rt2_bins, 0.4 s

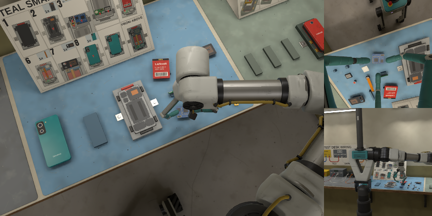R 411 -287 42, 0 1 -100, 75 66 1, 48, tips 0 -30 167, 27 15 168, -26 15 168. Base. Camera 115 -80 993, 33 -14 -93, -42 -91 -1

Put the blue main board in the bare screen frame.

0 127 128 121 128 128 128 186 128 128 128 128 128 128 128 128 128 128 128 128
